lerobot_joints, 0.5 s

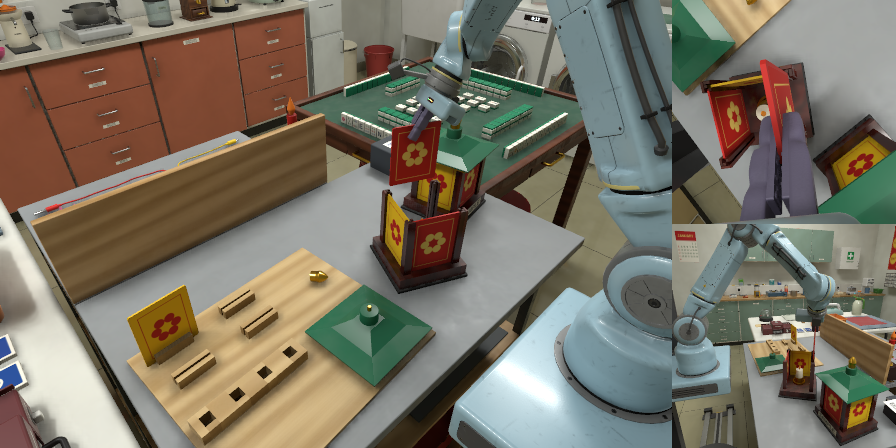R joints -2 29 -34 108 32 75 32, 530 -97 284, 20 46 -87, 92 -40 0, 2. Torso joints 583. Base. Camera 32 543 665, 60 -53 -60, -67 -74 -2
{"j1.pos": -2.2, "j2.pos": 28.9, "j3.pos": -34.2, "j4.pos": 108.2, "j5.pos": 31.7, "j6.pos": 75.1, "j7.pos": 31.9, "grip.pos": 2, "t1.pos": 583.3, "forward.pos": 0.0, "left.pos": 0.0, "turn_left.pos": 0.0}

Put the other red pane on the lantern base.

{"j1.pos": -1.8, "j2.pos": 29.8, "j3.pos": -33.7, "j4.pos": 109.1, "j5.pos": 33.2, "j6.pos": 73.8, "j7.pos": 30.7, "grip.pos": 0, "t1.pos": 583.3, "forward.pos": 0.0, "left.pos": -0.1, "turn_left.pos": 0.0}
